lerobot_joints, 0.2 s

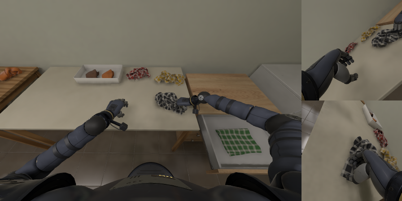R joints 57 50 -85 82 97 -36 -44, 540 -215 820, 1 0 -100, 46 89 0, 36, tips 15 21 124, 21 72 125, 4 72 125, -12 72 122, -27 75 109. L joints 5 45 -34 137 2 -63 45, 450 157 963, 36 -8 -93, -90 23 -37, 39, tips 15 -20 124, 21 -74 125, 4 -74 125, -13 -74 122, -28 -76 109. Torso joints 765. Base. Head 0 52. Camera 125 0 1470, 62 0 -79, 0 -100 0
{"right_j1.pos": 56.7, "right_j2.pos": 49.7, "right_j3.pos": -85.0, "right_j4.pos": 82.3, "right_j5.pos": 97.4, "right_j6.pos": -36.1, "right_j7.pos": -44.4, "right_grip.pos": 37, "right_thumb_x.pos": 14.9, "right_thumb_y.pos": 21.3, "right_thumb_z.pos": 124.3, "right_index_x.pos": 20.9, "right_index_y.pos": 71.9, "right_index_z.pos": 125.4, "right_middle_x.pos": 3.8, "right_middle_y.pos": 72.1, "right_middle_z.pos": 125.3, "right_ring_x.pos": -12.4, "right_ring_y.pos": 72.4, "right_ring_z.pos": 121.8, "right_little_x.pos": -27.4, "right_little_y.pos": 75.2, "right_little_z.pos": 109.2, "left_j1.pos": 5.1, "left_j2.pos": 45.5, "left_j3.pos": -34.0, "left_j4.pos": 137.2, "left_j5.pos": 2.0, "left_j6.pos": -62.7, "left_j7.pos": 45.5, "left_grip.pos": 41, "left_thumb_x.pos": 14.7, "left_thumb_y.pos": -19.8, "left_thumb_z.pos": 124.2, "left_index_x.pos": 21.1, "left_index_y.pos": -73.8, "left_index_z.pos": 124.9, "left_middle_x.pos": 3.6, "left_middle_y.pos": -73.9, "left_middle_z.pos": 125.1, "left_ring_x.pos": -12.8, "left_ring_y.pos": -74.5, "left_ring_z.pos": 121.8, "left_little_x.pos": -27.5, "left_little_y.pos": -76.4, "left_little_z.pos": 108.9, "t1.pos": 765.3, "forward.pos": 0.0, "left.pos": 0.0, "turn_left.pos": 0.0, "pan.pos": -0.1, "tilt.pos": 52.0}

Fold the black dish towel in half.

{"right_j1.pos": 56.6, "right_j2.pos": 49.5, "right_j3.pos": -85.0, "right_j4.pos": 82.1, "right_j5.pos": 97.4, "right_j6.pos": -36.0, "right_j7.pos": -44.5, "right_grip.pos": 37, "right_thumb_x.pos": 15.0, "right_thumb_y.pos": 21.7, "right_thumb_z.pos": 124.3, "right_index_x.pos": 20.9, "right_index_y.pos": 71.5, "right_index_z.pos": 125.3, "right_middle_x.pos": 3.8, "right_middle_y.pos": 72.2, "right_middle_z.pos": 125.3, "right_ring_x.pos": -12.5, "right_ring_y.pos": 72.6, "right_ring_z.pos": 121.8, "right_little_x.pos": -27.4, "right_little_y.pos": 75.0, "right_little_z.pos": 109.2, "left_j1.pos": 5.1, "left_j2.pos": 45.5, "left_j3.pos": -34.0, "left_j4.pos": 137.1, "left_j5.pos": 2.0, "left_j6.pos": -62.7, "left_j7.pos": 45.5, "left_grip.pos": 41, "left_thumb_x.pos": 14.8, "left_thumb_y.pos": -19.8, "left_thumb_z.pos": 124.3, "left_index_x.pos": 21.1, "left_index_y.pos": -73.4, "left_index_z.pos": 124.9, "left_middle_x.pos": 3.6, "left_middle_y.pos": -73.9, "left_middle_z.pos": 125.1, "left_ring_x.pos": -12.8, "left_ring_y.pos": -74.2, "left_ring_z.pos": 121.8, "left_little_x.pos": -27.4, "left_little_y.pos": -76.0, "left_little_z.pos": 108.9, "t1.pos": 765.3, "forward.pos": 0.0, "left.pos": 0.0, "turn_left.pos": 0.0, "pan.pos": -0.1, "tilt.pos": 52.1}
